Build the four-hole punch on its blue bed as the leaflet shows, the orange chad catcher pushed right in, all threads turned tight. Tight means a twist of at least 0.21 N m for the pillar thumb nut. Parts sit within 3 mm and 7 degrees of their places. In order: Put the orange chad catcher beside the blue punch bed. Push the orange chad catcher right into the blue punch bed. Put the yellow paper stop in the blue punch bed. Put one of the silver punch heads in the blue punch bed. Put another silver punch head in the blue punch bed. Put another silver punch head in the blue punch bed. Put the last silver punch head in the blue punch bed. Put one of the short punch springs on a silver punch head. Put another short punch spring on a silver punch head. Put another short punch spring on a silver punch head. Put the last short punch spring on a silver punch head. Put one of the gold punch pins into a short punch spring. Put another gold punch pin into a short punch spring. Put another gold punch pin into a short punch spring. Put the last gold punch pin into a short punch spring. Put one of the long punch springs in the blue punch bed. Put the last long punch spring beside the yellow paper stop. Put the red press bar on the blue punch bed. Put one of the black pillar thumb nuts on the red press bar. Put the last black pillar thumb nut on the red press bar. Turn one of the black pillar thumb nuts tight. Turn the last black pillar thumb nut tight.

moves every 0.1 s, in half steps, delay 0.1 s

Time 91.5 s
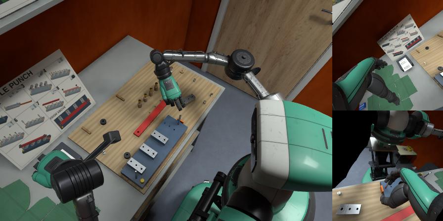C555 R536703409532594512538499407042t515518624i523575626m506575626r490540566l479539559e589656421 L454645300501600500583499445096t515512623i521394624m504394625r487393622l472396602e492662236

R568520603500460500500e534436496
R560550591500464500500e529484507
R541576564501474498500e515518513
R521590533501486498500e501532510
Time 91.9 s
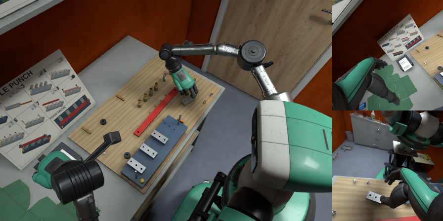C555 R548712427528594518559498419042t515518624i523575626m506575626r490540566l479539559e595650422 L454645300501600500583499445096t515512623i521394624m504394625r487393622l472396602e492662236

R508582510e489530505
R502562501
R498532499
R500514500
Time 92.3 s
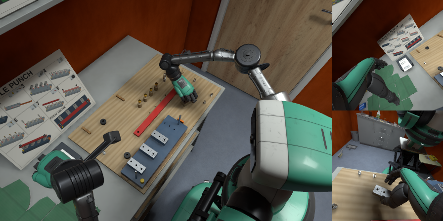C555 R548724428528594519560498420042t515518624i523575626m506575626r490540566l479539559e593655422 L453645300501600500583499445096t515512623i521394624m504394625r487393622l472396602e492662237

hold
hold
hold
R498512499
R498526499
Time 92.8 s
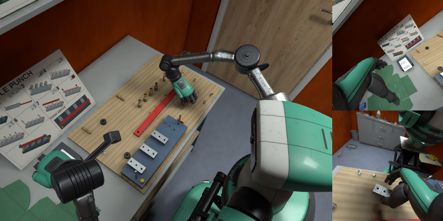C555 R549725428528594519560498420042t515518624i523575626m506575626r490540566l479539559e593656423 L454645300501600500583499444096t515512623i521394624m504394625r487393622l472396602e492662237

R498534499
R500530500
R500518500
hold
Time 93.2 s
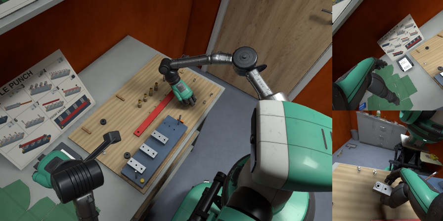C555 R548731428528594519560498420042t515518624i523575626m506575626r490540566l479539559e592659423 L453645300501600500583499445096t515512623i521394624m504394625r487393622l472396602e492662237

hold
hold
Rt500505500i500493500m500494500
hold
Rt500505500i500493499m500494499
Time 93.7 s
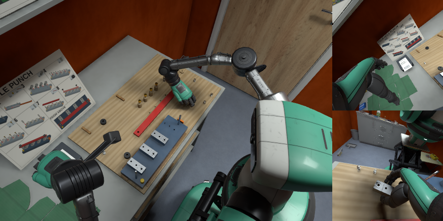C555 R548732428528594519560498420033t515522624i523570626m506571626r490540566l479539559e592659423 L453645300501600500583499445096t515512623i521394624m504394625r487393622l472396602e492662237

Rt500504500i500493499m500494499
Rt500504500i500498500m500495500
Rt500499500m500496500
Rt500505499i500497499m500499499
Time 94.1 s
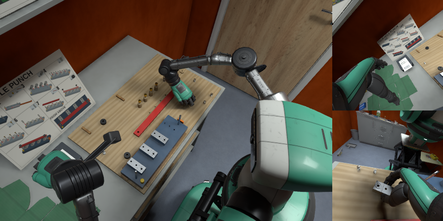C555 R548732428528594519560498420028t515523625i524567626m506566626r490540566l479539559e592659423 L454645300501600500583499445096t515512623i521394624m504394625r487393622l472396602e492662237

Rt501514497i499493498m500496498r500500498l500500498
Rt502522494i499490497m500493497r500500497
Rt502522494m500491497r500500497l501500497
R501492498t502522494i499488497m500490496r500500497
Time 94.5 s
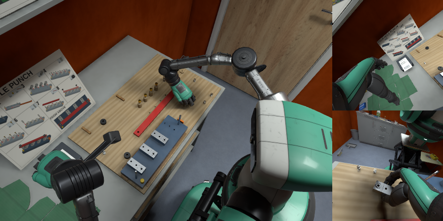C555 R548732428528594519560498420025t515526624i524565625m506566625r490540563l479539557e592659423 L453645300501600500583499445096t515512623i521394624m504394625r487393622l472396602e492662237

R501480498t502521494r500500497l501500498
R500458500r500500497l500500498e507476497
R500438500r500500497l500500498e505468496
R493424488500510500500e511466495
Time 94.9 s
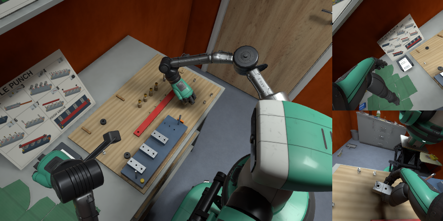C555 R548724428528594519560498420025t515526624i524565626m507566625r490540560l479539554e593655422 L453645300501600500583499444096t515512623i521394624m504394625r487393622l472396602e492662237

R486420474500522500500r500501498l500501498e507472497
R472424455500540500500e503474492
R462438438500556500500e499482494
R454450426500568500500r499501498l500501499e507492500
